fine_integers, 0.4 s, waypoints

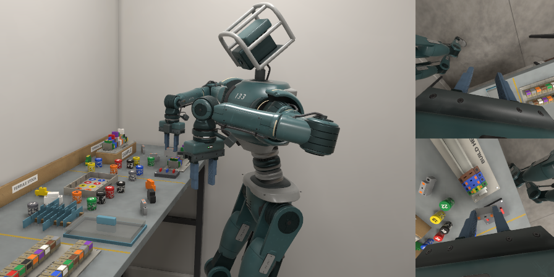R 287 -351 990, 1 1 -100, -72 69 0, 35. L 327 370 1080, -1 0 -100, 90 43 -1, 50. Base. Camera 611 1418 1457, -26 -94 -23, -97 26 4
28664,-35124,98961,-12290,28781,72,3480,32669,37032,107983,-16708,-26476,68,4981,0,0,0

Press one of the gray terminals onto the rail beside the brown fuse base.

23993,-43750,98208,-16144,26840,57,2180,32660,37017,107999,-16708,-26471,52,4981,8,6,3
